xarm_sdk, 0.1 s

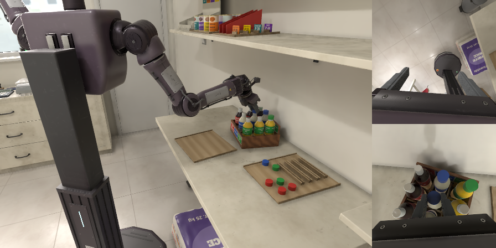R 524 -635 173, 41 -40 -82, -70 -71 -1, 29. L 433 298 507, 0 0 -100, 0 -100 0, 110. Base. Camera -700 -607 647, 87 26 -42, 27 -96 -4
right.set_servo_cartesian([523.8, -634.7, 172.7, -179.6, -34.9, -44.8])
right.set_gripper_position(222)
left.set_servo_cartesian([432.8, 298.2, 506.8, 180.0, 0.1, 0.0])
left.set_gripper_position(850)
base.move(0.0, 0.0, 0.0)

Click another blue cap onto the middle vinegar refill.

right.set_servo_cartesian([522.9, -634.2, 160.7, -179.5, -35.0, -44.7])
right.set_gripper_position(0)
left.set_servo_cartesian([432.5, 298.1, 506.9, 180.0, 0.0, 0.0])
base.move(-0.1, 0.0, 0.0)
